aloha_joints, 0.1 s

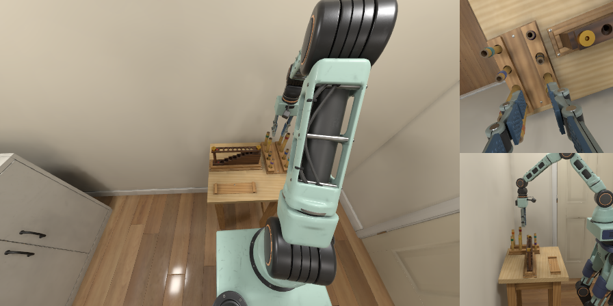R joints 10 34 -8 93 5 53 -12, 539 -147 226, 1 -1 -100, 13 99 -1, 34. Torso joints 411. Base. Camera -5 131 761, 62 -4 -78, -6 -100 0
[0.174, 0.585, -0.141, 1.629, 0.089, 0.924, -0.212, 0.24, 0.411, 0.000, 0.000, 0.000]

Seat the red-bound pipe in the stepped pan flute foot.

[0.279, 0.610, -0.033, 1.586, 0.013, 0.937, -0.643, 0.24, 0.411, 0.000, 0.000, 0.000]
